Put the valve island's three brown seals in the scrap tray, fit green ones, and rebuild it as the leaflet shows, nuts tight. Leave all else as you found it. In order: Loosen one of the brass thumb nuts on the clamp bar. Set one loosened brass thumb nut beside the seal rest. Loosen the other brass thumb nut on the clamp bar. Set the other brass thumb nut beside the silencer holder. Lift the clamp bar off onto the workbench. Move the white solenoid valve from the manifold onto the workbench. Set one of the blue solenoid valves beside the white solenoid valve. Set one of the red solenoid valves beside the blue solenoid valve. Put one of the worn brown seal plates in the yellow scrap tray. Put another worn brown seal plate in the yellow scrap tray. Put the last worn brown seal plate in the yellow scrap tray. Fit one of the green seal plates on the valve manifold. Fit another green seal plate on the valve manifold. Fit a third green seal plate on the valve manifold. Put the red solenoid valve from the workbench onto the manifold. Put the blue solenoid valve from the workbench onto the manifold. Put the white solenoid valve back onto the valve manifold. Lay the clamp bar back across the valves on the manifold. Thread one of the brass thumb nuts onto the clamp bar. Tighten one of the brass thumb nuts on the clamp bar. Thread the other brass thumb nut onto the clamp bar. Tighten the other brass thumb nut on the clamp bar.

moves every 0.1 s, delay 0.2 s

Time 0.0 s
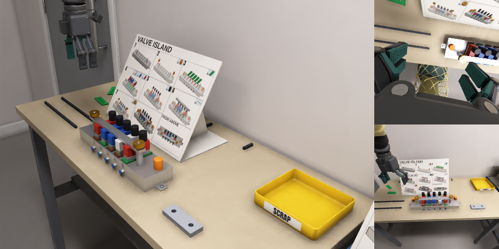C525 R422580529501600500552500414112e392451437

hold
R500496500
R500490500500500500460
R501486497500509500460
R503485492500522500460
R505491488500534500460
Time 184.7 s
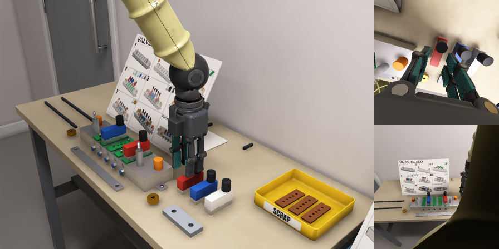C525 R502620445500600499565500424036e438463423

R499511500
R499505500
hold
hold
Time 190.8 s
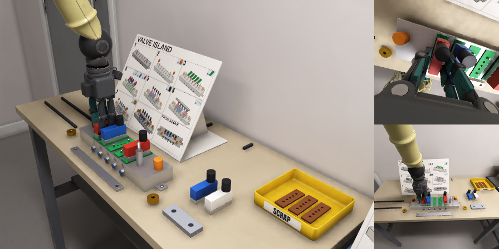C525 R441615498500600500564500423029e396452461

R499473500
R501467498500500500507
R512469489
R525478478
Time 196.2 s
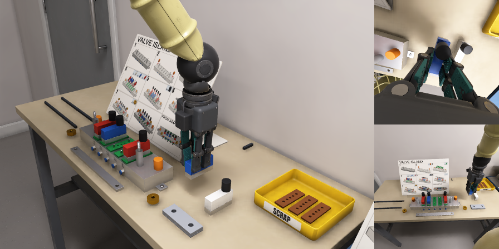C525 R503605441501600500564500423021e428454418

R460479532
R458482533
R456486534
R456491536
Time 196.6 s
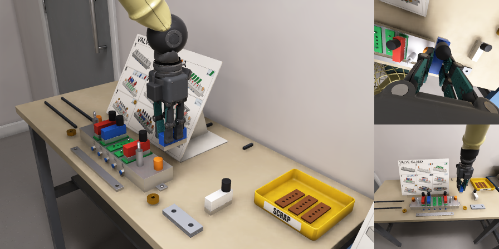C525 R487596455501600500564499423021e412446426

R457495536
R457496535
R458497534
R463506529
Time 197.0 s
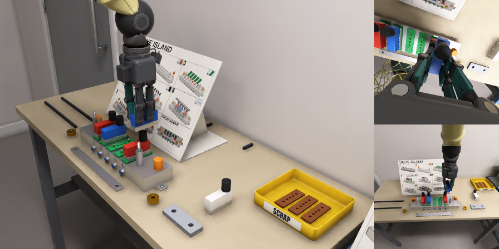C525 R468592471501600500564499423021e398442434

R473516522
R486520513500500501500
R496518505
R499513501
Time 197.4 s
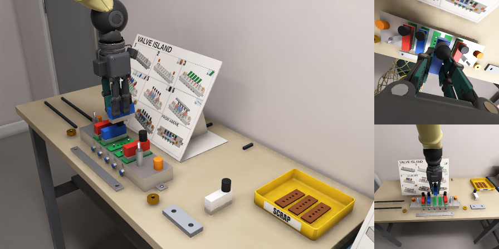C525 R454596482501600499564499423021e394443443

R499508499
R500504500
hold
hold
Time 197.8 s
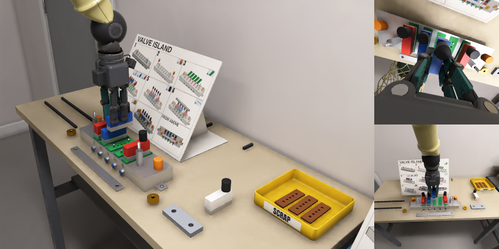C525 R454601482500600500564500423021e397445444

R499499499
R499500499
R499507499
R499514500
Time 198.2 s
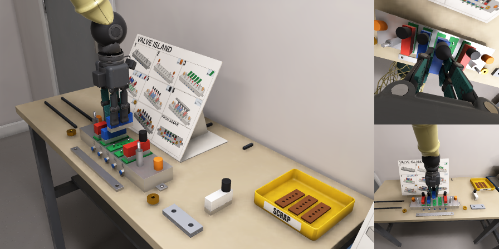C525 R454602482500600500564500423021e397445444

R499517500
R499516500
R499514500
R500511500
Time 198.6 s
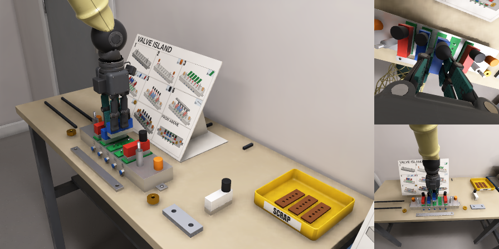C525 R454608482500600499564500423021e402448448

R500509500
R499507500
R499506500
R499506500
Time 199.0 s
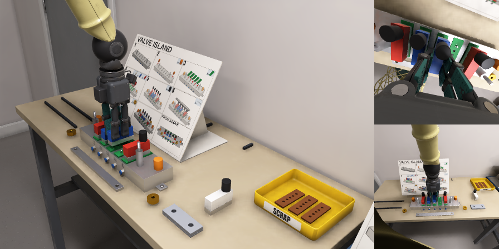C525 R454613482500600499564500423021e405450450

hold
R500501500500500500500
hold
hold
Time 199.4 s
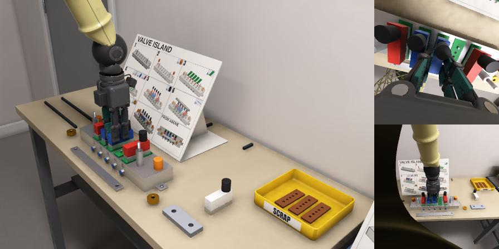C525 R454615482500600500564500423021e406451450

R500501500500500500515
R500501500500500500507
hold
hold
R499500500
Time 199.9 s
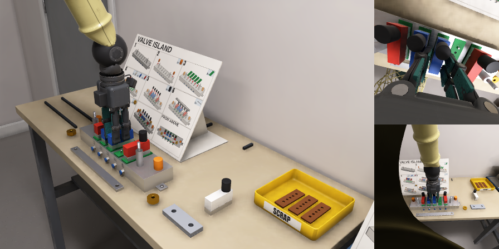C525 R454615482500600500564500423030e407451450

hold
hold
hold
R500492500
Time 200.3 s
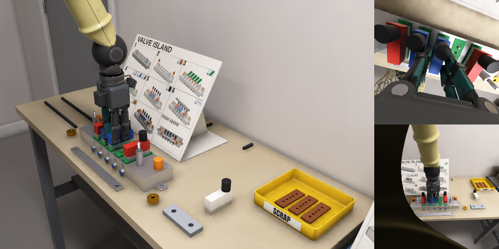C525 R453615482500600500564500423029e406451450

R500482500
R499472500
R501467498500500500507e475485487
R514470489e486488483
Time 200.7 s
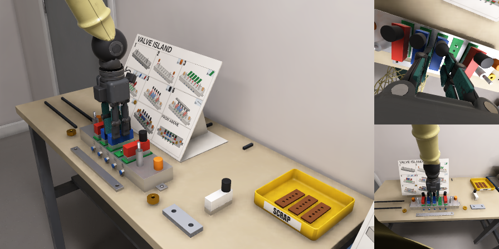C525 R453608482500600500564500423029e402448447

R527478478e502493477
R537490468e518499476
R541499465e526503478
R542503465e529506479
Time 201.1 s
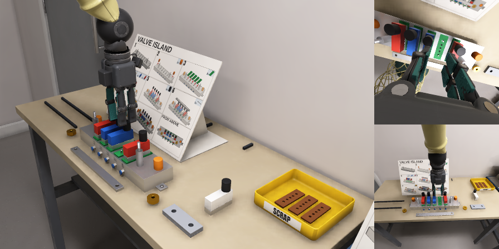C525 R464598473500600500564500423036e401444437

R543503464e529508479
R543504462
R542504463
R542503463
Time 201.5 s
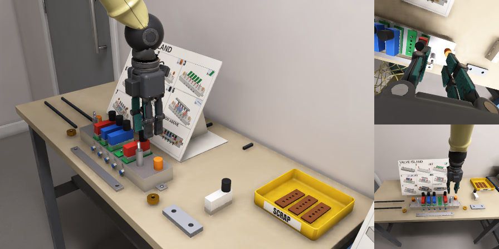C525 R482599457500600500564500423036e414447427

R542503463
R543503463
R542503464
R541504466
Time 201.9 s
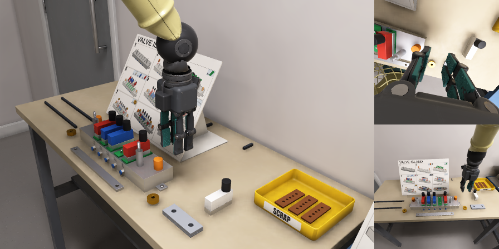C525 R500601440500600500564500423036e426452416

R537505468
R526511477
R515517487
R505515496
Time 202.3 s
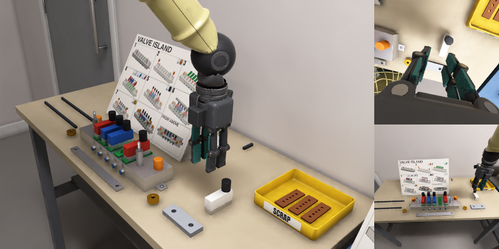C525 R515604426500600500564500423036e436458408

R501508500
hold
R499500501
hold
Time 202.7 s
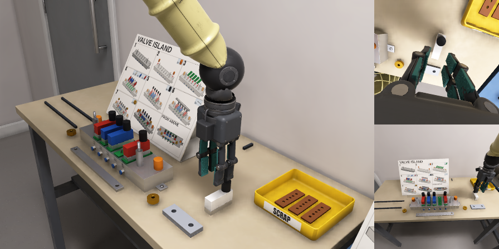C525 R517608425500600500564500423036e439461408

hold
R501504502
R502510503
R502520503
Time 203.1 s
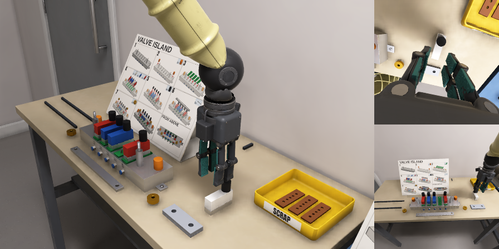C525 R517609426500600500564500423036e439461408

R501528501
R500528499
R499523499
R499516500
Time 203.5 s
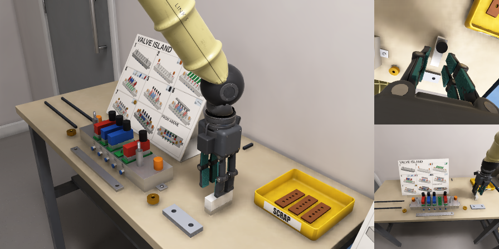C525 R518620426500600499564500423036e446467410

R499510501
R499505501
R499501500
hold
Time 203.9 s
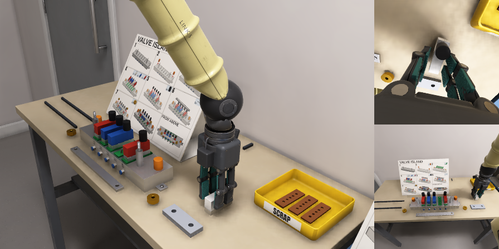C525 R518625426500600499564500423036e449470411

hold
R499499500500500500465
hold
hold
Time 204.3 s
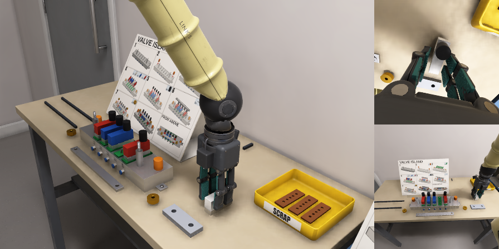C525 R518625426500600500564500423035e449470410

hold
hold
hold
R500486500
R499472502
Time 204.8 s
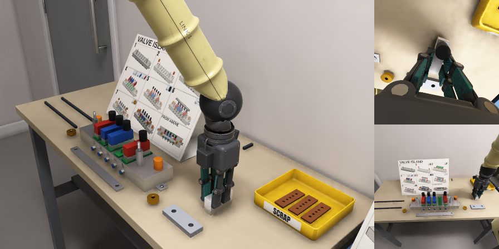C525 R518625426500600500564500423021e449470410

R489463509
R479464516
R471469524
R466476528
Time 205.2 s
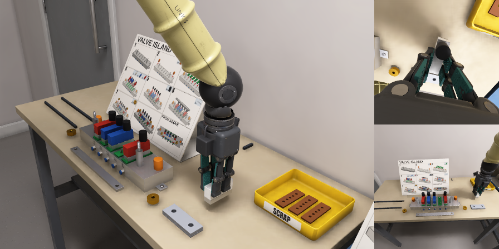C525 R515614428500600500564500423021e439461411

R463479529
R463480529
R463479530
R464480529
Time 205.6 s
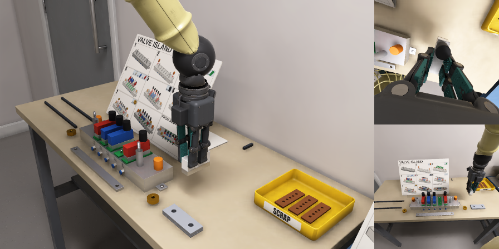C525 R501603440501600499564499423021e425452418

R463481530
R462484531
R461488532
R461491532
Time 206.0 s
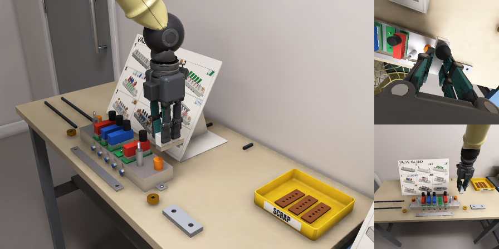C525 R485595453501600500564499423021e411445425

R461494532
R462497530
R468506525
R477515519
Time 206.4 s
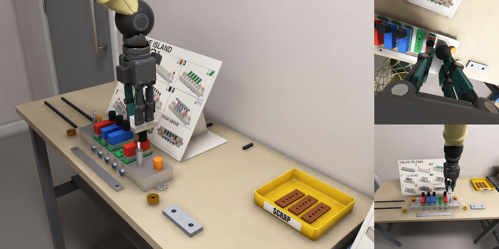C525 R468592467501600499564499423021e398442433

R488519511
R496518504
R500513500
R500509500
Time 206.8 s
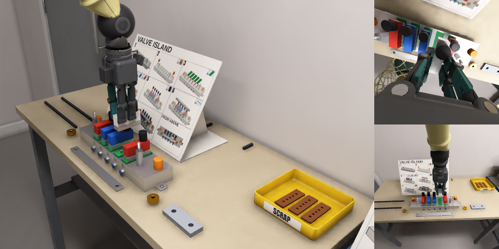C525 R460598475500600500564499423021e399444438

R500504501
hold
R500499499
hold
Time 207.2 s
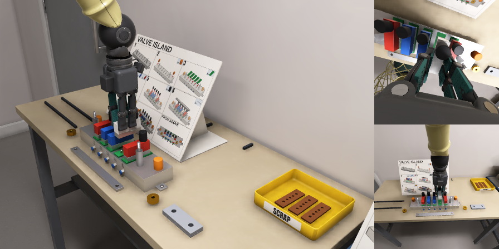C525 R460602475500600500564500423021e401445439

hold
hold
R499507500
R498514500
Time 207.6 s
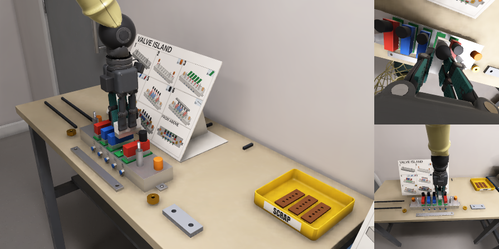C525 R460602474500600500564500423021e402445439

R499518500
R500516500
R499513500
R499511500
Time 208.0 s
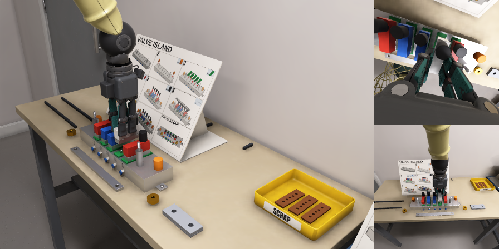C525 R460608474500600500564500423021e407448442

R499509500
R499508500
R499507500
R499506500
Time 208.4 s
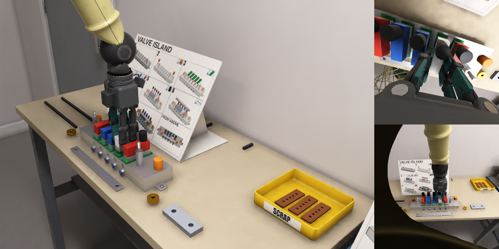C525 R460613474500600500564500423021e410450444

hold
hold
hold
R500501500500500500515
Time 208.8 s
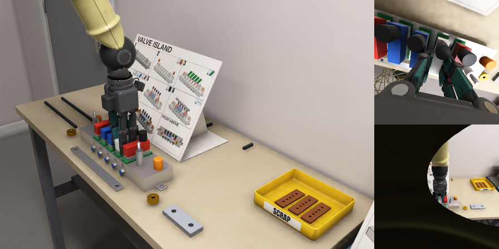C525 R460614474500600500564500423021e411451445

R500501500500500500507
hold
hold
R499499500
hold
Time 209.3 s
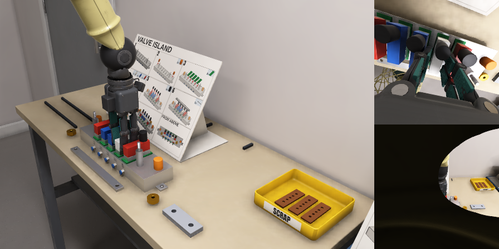C525 R460615474500600500564500423029e411451445

hold
hold
R500492500
R500483500
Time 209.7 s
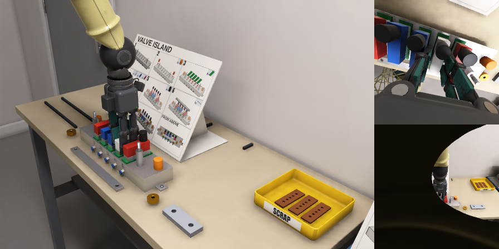C525 R460615474500600500564500423029e411451445

R499473500
R499468500500498500504
R495471497500487500500
R491478492499474500500
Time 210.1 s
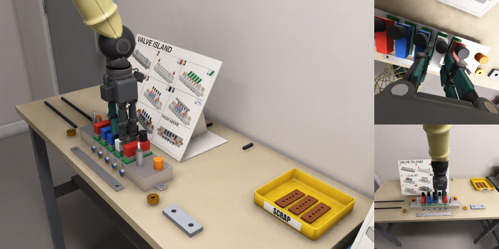C525 R460604474501600500565500424029e403446440

R487489488500462500500
R485498487500455500500
R485503487500452500500e514499465
R484504488500451500500
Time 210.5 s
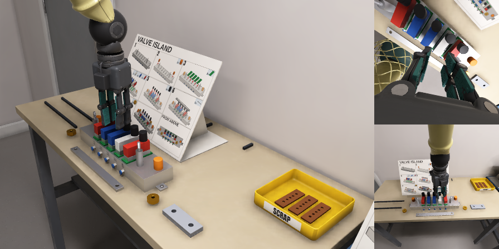C525 R454599470501600500594499466033e403442424

R485506488500451500500
R487510489500452500500
R489518490500460500500
R489525492499469500500
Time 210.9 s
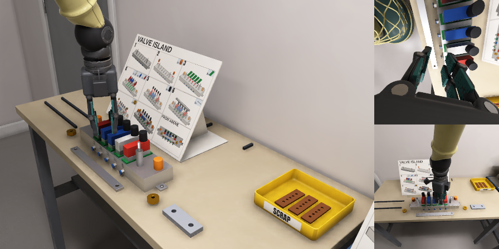C525 R448602464501600500592499539033e411443410

R492528495499483500500
R494529497
R497524498
R499516499
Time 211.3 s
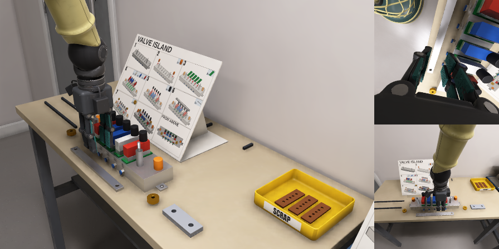C525 R445614462501600499577500564033e420448415

R499507500
R499502500
hold
hold
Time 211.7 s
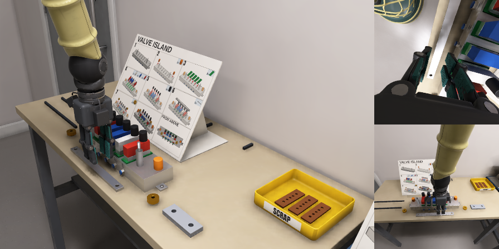C525 R444618462501600499577500564033e422450420

R500507501
R500515501
R500523500
R500527499
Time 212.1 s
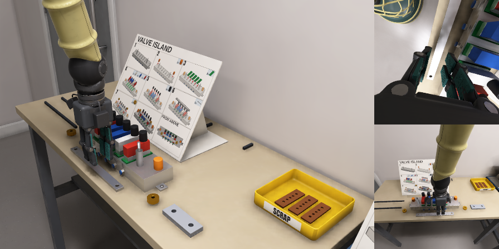C525 R444621462501600499577500564033e423452424

R500524499
R500516500
R500507500
R499502500
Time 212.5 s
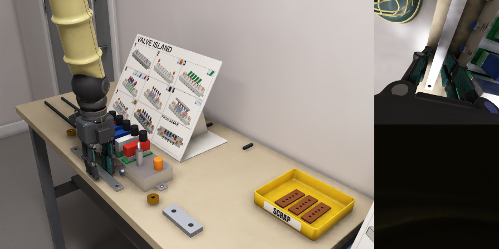C525 R445631462501600499577500564033e428458435

hold
hold
R500500501500500500467
hold
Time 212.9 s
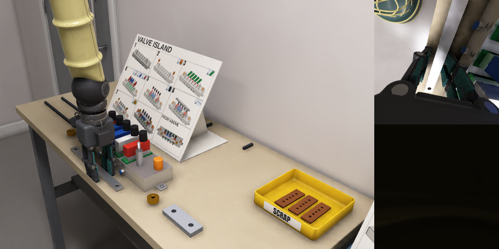C525 R445632461501600499577500564033e428458435

hold
hold
hold
hold
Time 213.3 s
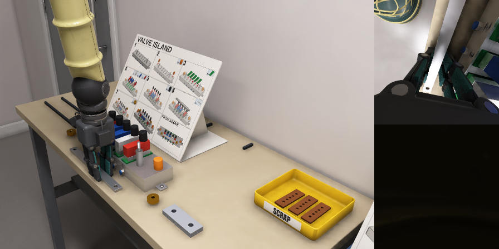C525 R445632462501600499577500564021e428458435

R500492500
R500483500
R499473499
R499466500
R501460501
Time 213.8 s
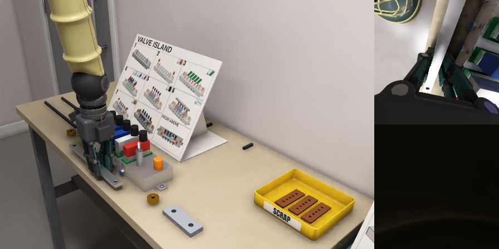C525 R445625462501600499577500564021e425454428

R502455502
R505454504
R509456508
R515465513
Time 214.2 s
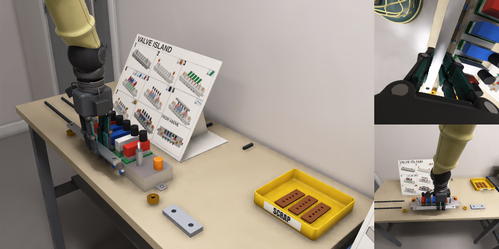C525 R446606462501600500577499564021e416446408

R520477517
R517495514
R511508509
R505511505
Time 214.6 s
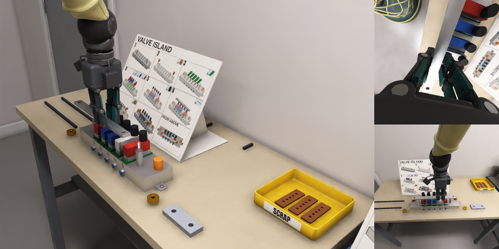C525 R453596468500600499577500564021e416446401

R501507501
hold
R499500500
R499500501
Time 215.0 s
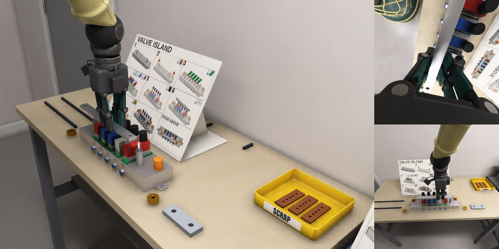C525 R454600469501600499577500564021e419447404

hold
R500499501
R504501504
R508503508
